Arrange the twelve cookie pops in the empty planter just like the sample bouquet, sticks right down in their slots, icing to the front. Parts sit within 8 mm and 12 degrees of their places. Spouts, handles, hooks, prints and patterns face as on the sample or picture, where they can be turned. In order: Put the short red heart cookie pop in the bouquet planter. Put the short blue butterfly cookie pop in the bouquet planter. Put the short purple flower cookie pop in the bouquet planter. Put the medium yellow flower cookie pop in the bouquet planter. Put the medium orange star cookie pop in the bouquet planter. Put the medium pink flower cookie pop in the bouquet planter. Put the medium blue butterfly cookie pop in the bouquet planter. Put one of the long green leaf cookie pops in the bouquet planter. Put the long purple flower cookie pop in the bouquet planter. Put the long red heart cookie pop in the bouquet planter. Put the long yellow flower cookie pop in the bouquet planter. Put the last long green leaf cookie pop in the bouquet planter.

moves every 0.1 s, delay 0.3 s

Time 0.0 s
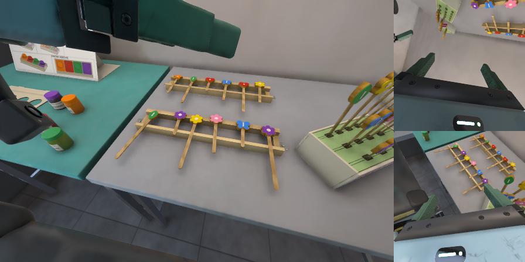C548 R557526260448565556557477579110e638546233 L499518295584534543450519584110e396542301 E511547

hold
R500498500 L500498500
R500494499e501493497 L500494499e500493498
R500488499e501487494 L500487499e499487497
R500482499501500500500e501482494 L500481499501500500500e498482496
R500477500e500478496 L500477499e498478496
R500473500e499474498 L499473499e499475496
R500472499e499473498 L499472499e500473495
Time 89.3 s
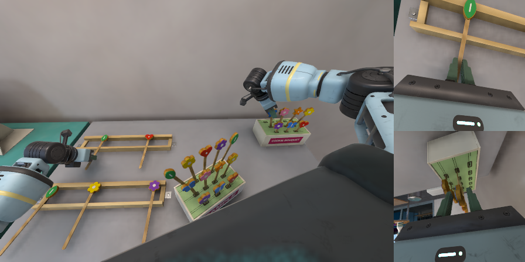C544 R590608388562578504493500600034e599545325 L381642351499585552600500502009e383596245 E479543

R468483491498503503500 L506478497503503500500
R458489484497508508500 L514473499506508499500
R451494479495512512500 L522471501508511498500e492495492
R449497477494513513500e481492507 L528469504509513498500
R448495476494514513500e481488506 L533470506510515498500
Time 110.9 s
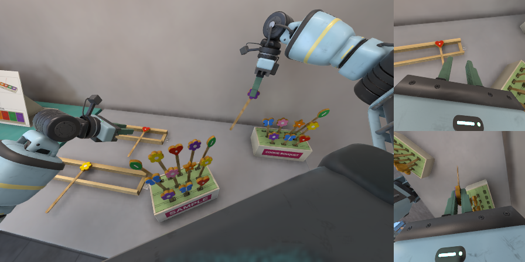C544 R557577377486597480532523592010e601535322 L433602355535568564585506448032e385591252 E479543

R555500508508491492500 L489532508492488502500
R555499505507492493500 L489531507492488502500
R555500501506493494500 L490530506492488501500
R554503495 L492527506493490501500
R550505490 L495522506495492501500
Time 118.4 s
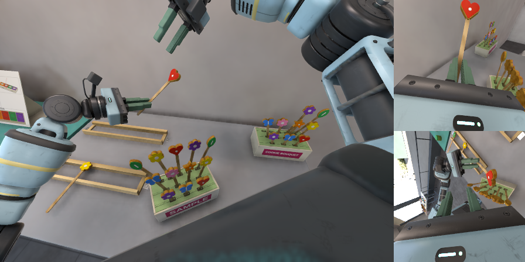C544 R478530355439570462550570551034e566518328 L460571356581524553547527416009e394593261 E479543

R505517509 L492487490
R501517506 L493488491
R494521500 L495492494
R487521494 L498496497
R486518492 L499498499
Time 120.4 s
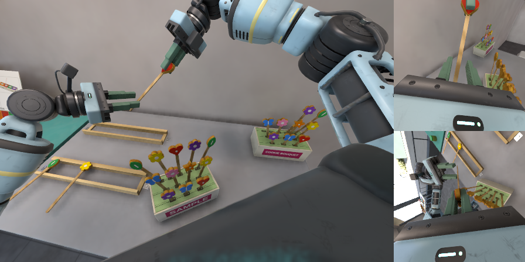C544 R479546358441571462550569552009e569525330 L452564348581525554548527416032e387590255 E479543

R549530512508489489500e515502498 L464527479488488504500
R550530513509488489500 L464530479488487504500
R551529513509488489500 L464531479488487504500
R551529514508489489500 L464532479487487504500
R552526514508489489500 L464532479487487505500
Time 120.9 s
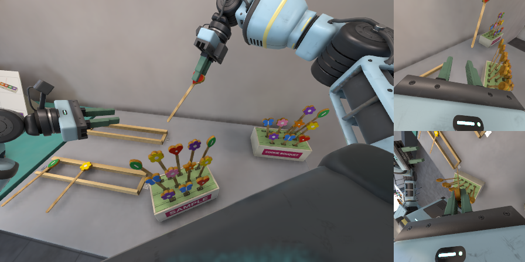C544 R501558364458583463549555567009e576527330 L436575339569538561560517422032e378590243 E479543

R553524514508488488500 L465532479487487505500
R554520515509488488500e517500494 L465532479488488504500
R555516515509489489500e519499493 L463532480488488504500e489489473
R556511515508489489500e519500492 L463531479487487504500
R557509515508488489500e519501492 L464531479487487504500
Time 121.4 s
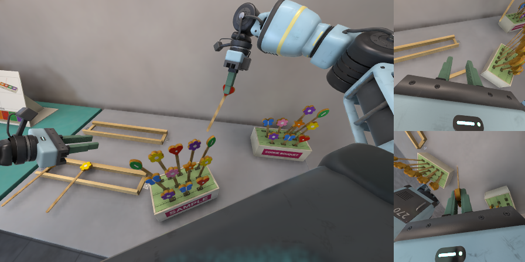C544 R533573372486595471540532586009e588530327 L414594327547560565579505438032e368587221 E479543

R557505515508488489500e520500490 L463532479487487505500
R558503514509489489500 L462531479487487505500
R558500512509489489500 L463531479488487504500
R558500509508489490500 L463532479488487504500
R556502503505492493500 L465532480488487505500
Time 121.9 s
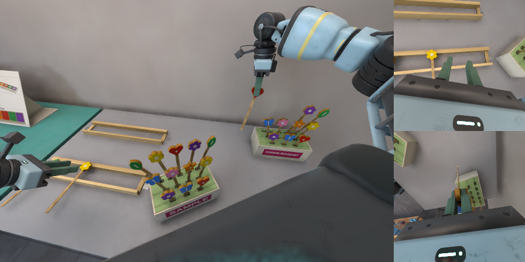C544 R564577380510599486524511596009e599530322 L394611315527578557591499459032e364581209 E479543

R554505498503496496500 L466530481488488505500
R546507494 L474528486491491503500
R536508491500500499500 L481524491494494502500
R524508492 L489518497497497501500
R514507495 L496512500
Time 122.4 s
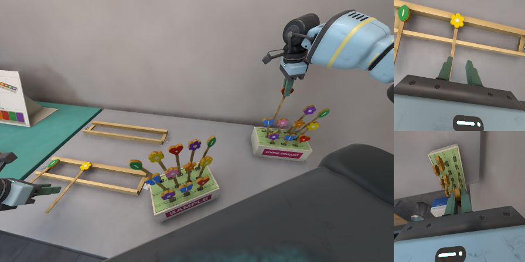C544 R594579381522598497513500599009e614534312 L376628305509589544598500480032e363580204 E479543

R505504498 L500506501
hold
hold
hold
R499502501 L501504502
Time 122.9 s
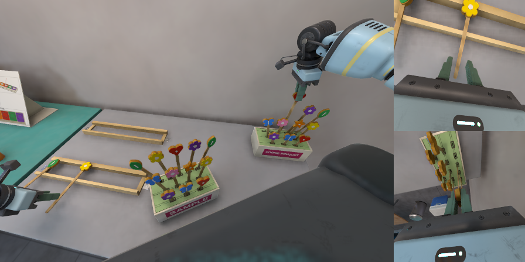C544 R601582378522597497513500599009e618537309 L373634304507591542599500483032e364582204 E479543

R499505502e499496499 L502508504
R499508501e500499499 L502510505
R499510500 L501509505
R500517500 L501509504
R501519500 L500508503
R500519500 L500507503
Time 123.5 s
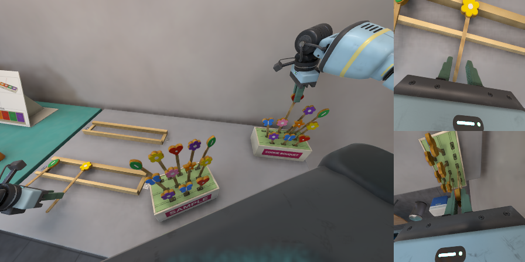C544 R601584379522597497513500599009e618537309 L374637306507591542599500483032e365583206 E479543

R500517499 L501506503
R500512499 L501505502
R500507500 L500504502
R500504500
hold
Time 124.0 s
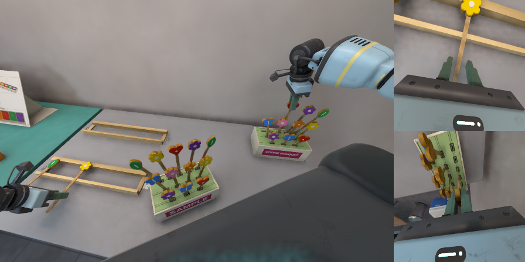C544 R601594379523597497513500599009e619540309 L374641308507591542599500483032e366586208 E479543

hold
R500500500500500500525 L500500500500499500476
hold
hold
R500500500
hold
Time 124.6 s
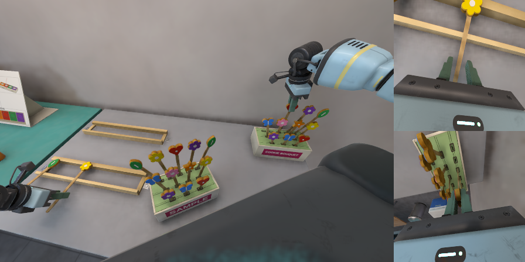C544 R601595379523597497513500599018e618541309 L374642308507591542599500484017e366587208 E479543

hold
R500497500 L500498500
R498493500 L500494499
R494485500 L501487499500501500500
R487477499500500501500 L504480500501502500500
R475474497498502503500 L511474505503504499500
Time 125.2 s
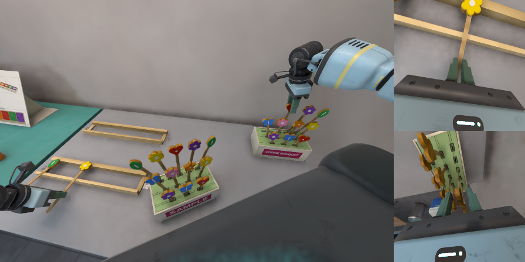C544 R600594379523597497513500599034e618540309 L374641308507591542599500484009e366586208 E479543

R461478493496506505500e485486511 L521470511506507498500
R451484491494508507500e482487513 L529469516508510498500
R446490489493509508500e481489513 L534471519509512497500
R445493488493509509500e481494514 L537474521510512497500
R445491488493509509500e481495513 L537473522511512497500
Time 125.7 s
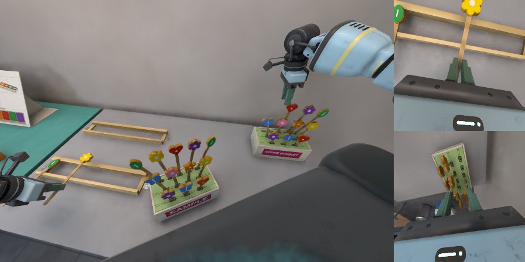C544 R584582376515598491520506598034e612534314 L382626312513587548596500474009e365584209 E479543

R444490488493510509500e480495513 L538474522510512497500
R445489489493510509500e479495512 L538475522510512497500
R446485489493509510500e479494511 L538475522510512497500
R446481489493509510500e480494509 L538475522510512497500
R448480489493510509500e479494510 L538478522510512497500
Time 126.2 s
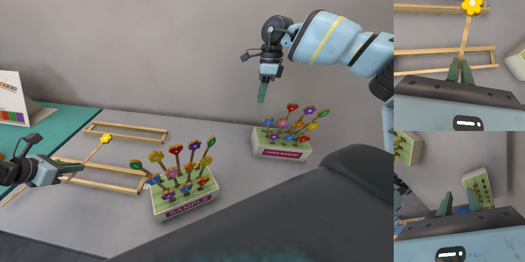C544 R554577370497597477535523591034e602531321 L403612324530576558588502452009e367587218 E479543

R449476490493510509500e479492508 L537476523510512497500
R450472490493509509500 L537474523510512497500
R451470490493509509500 L538475522510512497500
R453469491494510509500 L537476522510511497500
R454467491494510509500 L537475522510511497500
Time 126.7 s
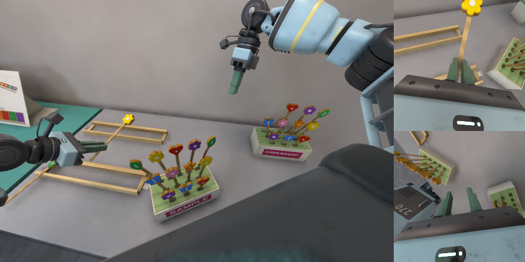C544 R528567364478592468544539581034e592528325 L422600335546564562576507436009e372590230 E479543

R454466491493509510500 L537474522510512497500
R455465491493509509500e479489501 L536474522510512497500
R456465492493510509500e479487500 L535475521510511497500
R457463492494510509500 L534475519510511497500
R460467493494508508500 L531477516508510498500
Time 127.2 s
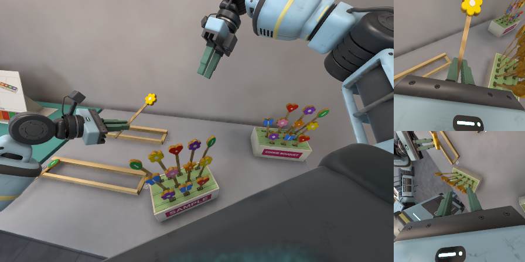C544 R502549359457582462549556566034e580523327 L442586347563549560561517422009e381591246 E479543

R466472493495506507500 L525480513506507499500
R474481495497505505500 L517485509504504499500
R483488496 L511490505
R491495497 L506494501
hold
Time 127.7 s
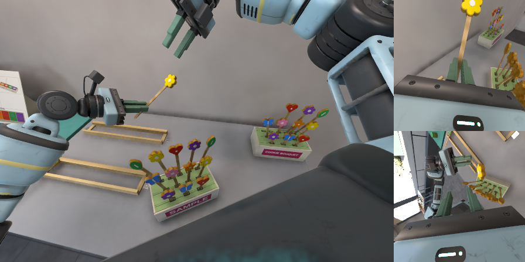C544 R480531355440570462550570551034e567517327 L459573356575537554547527416009e393588262 E479543

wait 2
R500500500
R500501500
R501503502 L498497498
R504507505 L496494495
R506511508 L493489492
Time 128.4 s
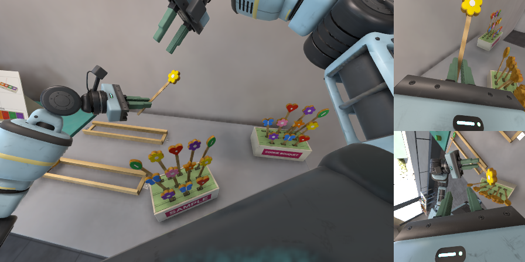C544 R478530355439570462550570551034e565517327 L460572357575537554547527416009e393588263 E479543

R507515510 L492487490
R505517509 L492487490
R501519505 L493489491
R494521499 L495492494
R488521494 L497496497
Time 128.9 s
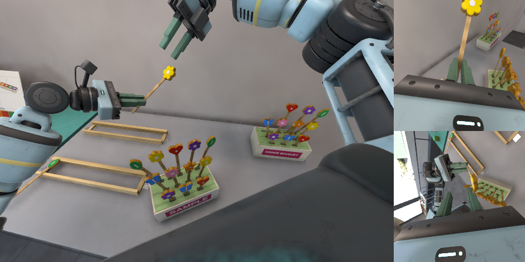C544 R480535358439570462550570551034e567519328 L457567353575537554547527416009e391586262 E479543

R487518493
R489513494500500500475 L500500499
R494507496
L500500500
hold
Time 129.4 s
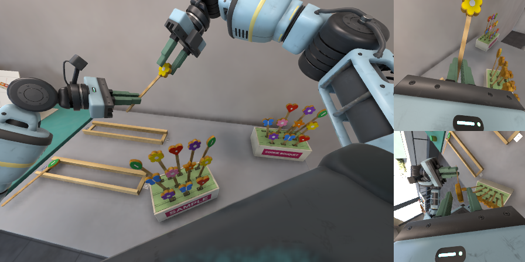C544 R475546356440570462550570551033e567524330 L455564350575537554547527416009e388585260 E479543

L500500500500500500512
Le497498499
hold
R500499500500500500500
L499499500500500500511
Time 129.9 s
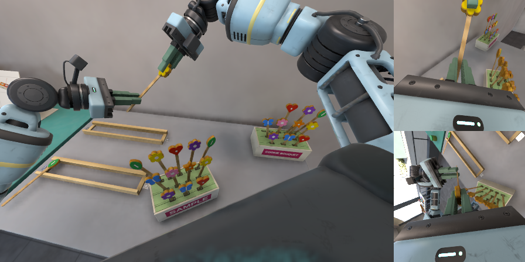C544 R475546356439570462549570551010e567525330 L456564350575537554547527416021e388585260 E479543

R502498501 L496499498
R505497503 L491499495
R511498506500500499500e504496498 L482502490499499500500
R518503508501498498500 L473506487498497501500
R525511509503495495500 L464513484495495501500
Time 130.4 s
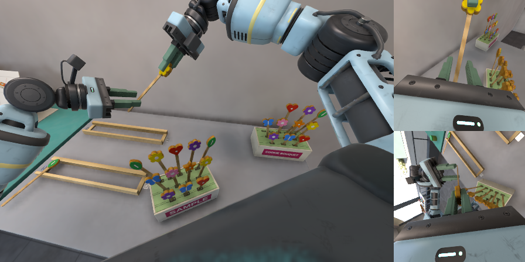C544 R475546356439570462549570551010e567524330 L454564350575537554547527416032e387584260 E479543

R531519510504493492500 L457518483493493502500
R534523511505491490500 L454523483493491502500
R536526512505490489500 L454525483493491502500
R537527511506490489500 L455526484492491502500
R538527512506490489500 L455526484492491503500
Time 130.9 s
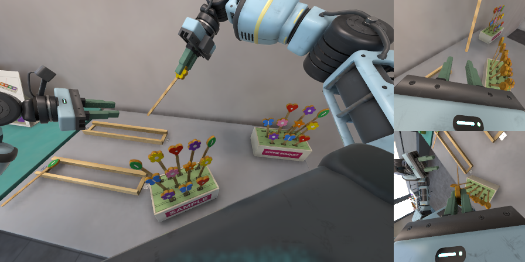C544 R490552362451578461551562560010e571525330 L433571341568544559556521420032e376586245 E479543

R539526512506489489500 L455526484492491503500
R538525512506489489500e505501499 L455526484492491502500
R539523512506490489500e506499499 L454526485492491502500
R540521513506490489500 L454527485493491503500
R541521513506489488500 L454527484493491503500e491493475
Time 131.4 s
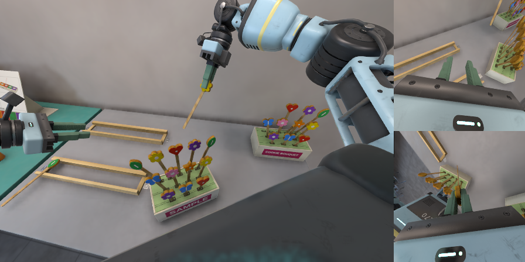C544 R509566367473589462549546574010e573527330 L411584333557554562567513427032e370586231 E479543

R542518514506489488500 L454526484492491502500e492491478
R543514514506490489500 L454525484492491502500
R544510514506490489500 L454526484492491502500
R545508513506490489500 L454526485492491503500
R545505513506490489500 L454526485492491503500
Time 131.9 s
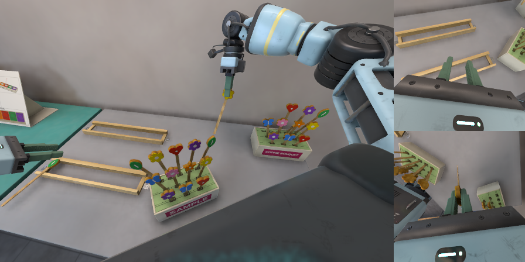C544 R531577375499595470540528587010e578528330 L386599324544565562578506438032e365583217 E479543

R545501513506490489500 L454525484493491503500
R545499511506489489500 L454526484493490502500
R546498509506489489500e520494491 L454526485492490502500
R546499507506490489500 L454526485492491503500
R543501502504493492500 L455526485492491503500
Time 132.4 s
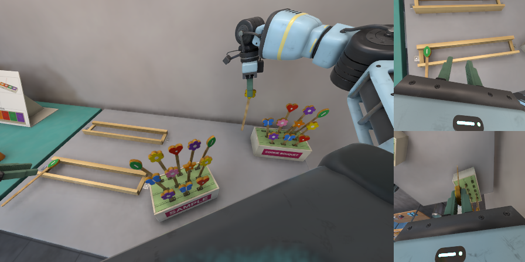C544 R558579382525595484524509597010e587528327 L358614315529576558588502453032e364581210 E479543

R538503497503496495500 L457526486493491503500
R530507494 L464525490494493502500
R522508493500499499500 L473523493496495501500
R514507494 L485518498498497501500
R508505496 L494512502
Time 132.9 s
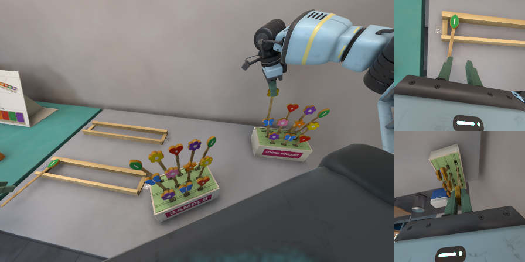C544 R580580382538592495513500599010e601528320 L335628308517585550595500468032e364581213 E479543

L499505502
L500502501
hold
hold
R499503500 L502503504
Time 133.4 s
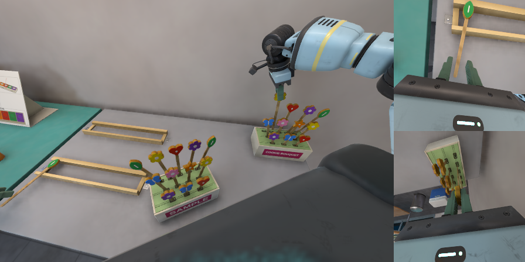C544 R584582380539592495513500599010e605529318 L331634307515586549595500470032e365583216 E479543

R499506501 L503506508
R500510501 L503509509
R501512500 L502509507
R503515499 L501509505
R503517499 L501507505
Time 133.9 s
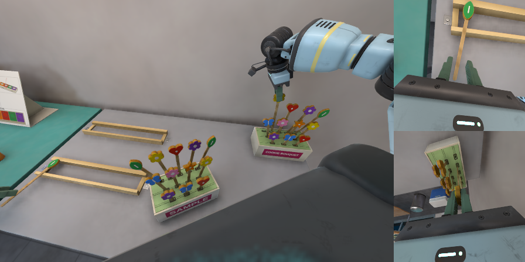C544 R584584381539592495513500599010e604530318 L332636310515586549595500470032e366584218 E479543

R503518499 L502507505
R503517499 L501507504
R503512499 L501506503
R501507499 L501504502
R500503500 L500502501
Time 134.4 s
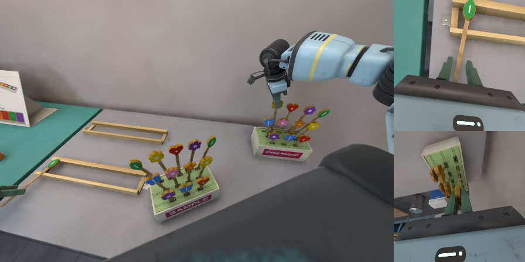C544 R586594380539592495513500599010e606534318 L332641313515586549595500470032e368586222 E479543

hold
hold
hold
R500500499500500500524 L500500500499500500477
hold
L500500500500500500500
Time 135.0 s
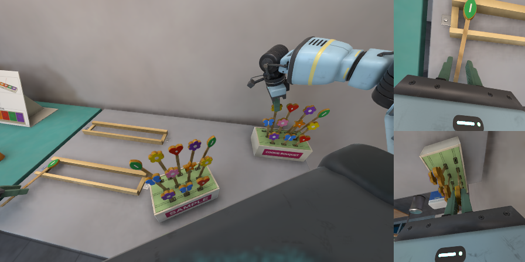C544 R586596380539592495513500599010e606535318 L333642313515586549595500470032e368586223 E479543

hold
hold
hold
hold
hold
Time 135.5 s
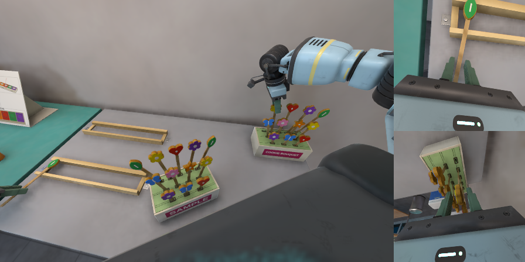C544 R586596380539592495513500599034e606535318 L333642313515586549595500470016e368586223 E479543

R499498501 L500497499
R498495501 L500493498
R495489500 L504485499501501500500e496492492
R491483500 L510476500502502499500
R482478499499502502500 L520470504504504498500
R472478495497504504500 L534472510506507497500
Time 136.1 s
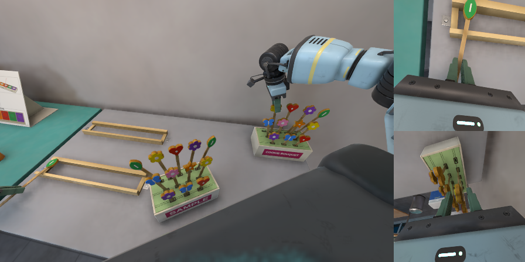C544 R585593380539592495513500599034e606534319 L333639313515586549595500470009e367585221 E479543

R463480492496506507500e484488506 L543472515508508497500
R458485490495509509500 L548474517508509497500
R455488488495510510500 L549476517508509497500
R453490487495510510500 L549477518509509497500
R453489487494510510500 L549478519509510497500
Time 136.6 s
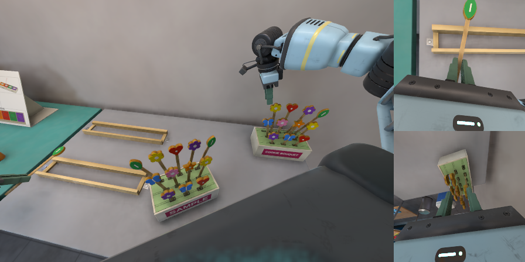C544 R569583378529595487522507597034e598528322 L352623319525579556591501458009e365584216 E479543

R453488487494510511500 L549479519509510496500e503505508
R454485487495510511500 L550479519509509496500
R456483487494510510500e485493503 L549479518508509497500
R456480488494509510500 L549478518508509497500
R457478489495509511500 L549479518509509497500
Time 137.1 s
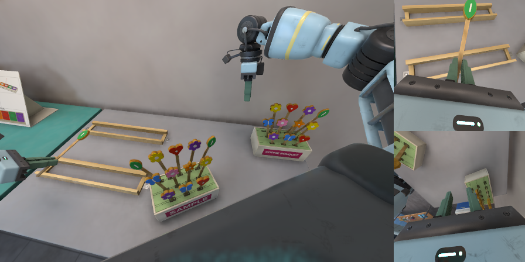C544 R543576370507596474537522590034e589527325 L379611328540567562582503444009e367587218 E479543

R458477490495510511500 L549480518509509497500
R459474490494510511500 L549478518509509497500
R460472490494510510500 L549478518508510496500
R461471491494510510500 L549479517508510496500
R461470491495510511500e488491500 L549478517509509497500
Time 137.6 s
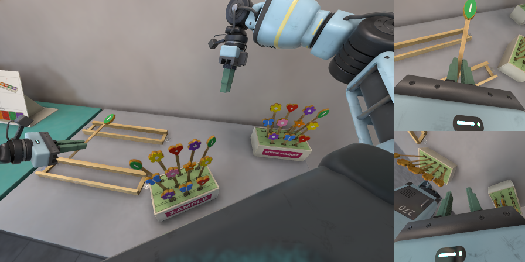C544 R522565365486593465546537581034e582524327 L403601337552556564573509432009e371590226 E479543

R462469491495509511500 L549478517509509497500
R463468491495509511500 L548477517508509497500
R463468492494510510500 L548478517508509497500e518500529
R464468493494510510500 L548477517509509497500
R465469492495509510500 L547476516509509497500
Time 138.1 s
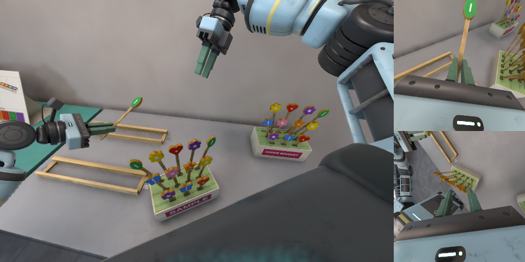C544 R498547359459583461551556566034e574520328 L432587348568541561560517422009e381594244 E479543

R469472493496508509500 L542477514507508497500
R475478494497506506500 L536479511506506498500
R482485495498503504500 L526484508504504499500
R488492497 L515488504
R493497499500501501500 L507494502
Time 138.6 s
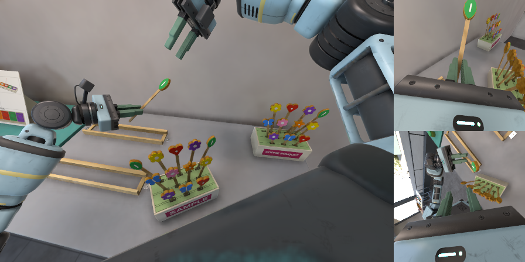C544 R482533356442572462550569553034e568517327 L454576355578530555549525416009e390593257 E479543

L503497500
L501499500500500499500
hold
hold
R502503502 L497497497
